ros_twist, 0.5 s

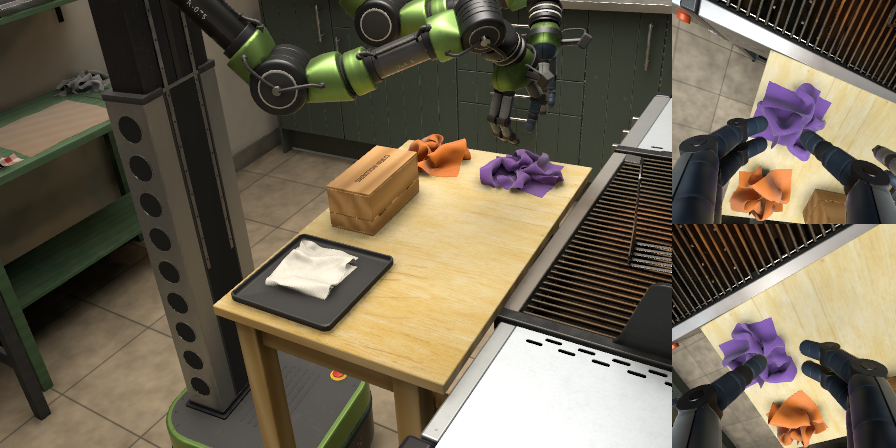R 670 58 146, 7 6 -100, -45 -89 -9, 32, tips 0 -25 145, 12 24 147, -12 25 147. L 678 198 144, 6 -12 -99, 18 -98 12, 32, tips 0 25 146, 12 -24 146, -12 -24 147. Base. Camera 991 -1119 687, -46 73 -51, 88 47 -11

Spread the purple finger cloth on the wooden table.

right_twist: {linear: {x: -0.004, y: -0.003, z: 0.003}, angular: {x: 0.00, y: 0.00, z: 0.00}}
right_gripper: {position: 0.032}
right_thumb: {thumb_x: 0.000, thumb_y: 0.000, thumb_z: 0.000}
right_index: {index_x: 0.000, index_y: 0.000, index_z: 0.000}
right_middle: {middle_x: 0.000, middle_y: 0.000, middle_z: 0.000}
left_twist: {linear: {x: -0.004, y: -0.003, z: 0.003}, angular: {x: 0.00, y: 0.00, z: 0.00}}
left_gripper: {position: 0.032}
left_thumb: {thumb_x: 0.000, thumb_y: 0.000, thumb_z: 0.000}
left_index: {index_x: 0.000, index_y: 0.000, index_z: 0.000}
left_middle: {middle_x: 0.000, middle_y: 0.000, middle_z: 0.000}
cmd_vel: {linear: {x: 0.022, y: 0.012}, angular: {z: -0.011}}
